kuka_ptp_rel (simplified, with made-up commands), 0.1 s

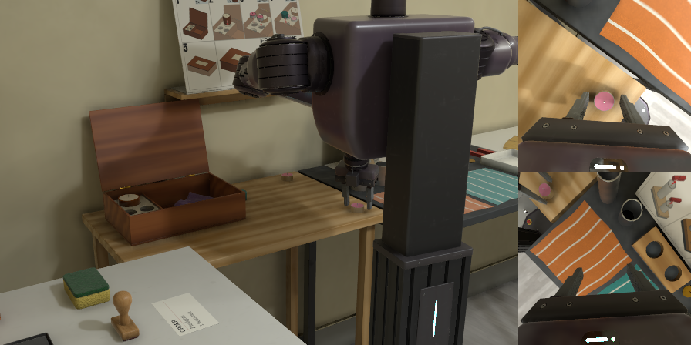R joints 115 88 -120 105 -77 8 -137, 410 -421 963, 9 19 -98, 90 -43 0, 81. L joints 80 -6 -111 88 -60 -18 -48, 362 -139 825, 13 -16 -98, -77 -64 0, 57. Torso joints 766. Camera -1015 701 1426, 89 -35 -30, -37 -93 -1

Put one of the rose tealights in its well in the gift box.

L: GRIP(53.8)
